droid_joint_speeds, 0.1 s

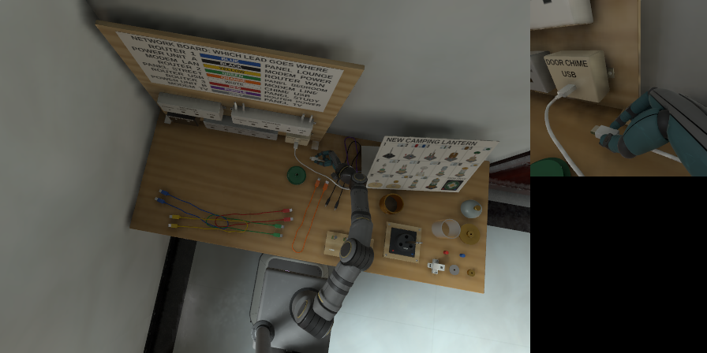R joints 23 64 20 65 60 41 -46, 665 52 49, -3 77 -64, 100 4 0, 4, tips 16 27 104, 13 50 105, 5 37 54. Torso joints 506. Base. Camera 294 230 1356, 19 2 -98, 18 -98 1

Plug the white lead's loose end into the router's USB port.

[0.26, -0.86, 0.11, 0.82, 0.07, 0.05, 0.06, 1.00, 0.000, 0.000, 0.000, 0.005, -0.009, 0.001, 0.000, 0.011, -0.011, 0.000, 0.000, 0.000, 0.00]
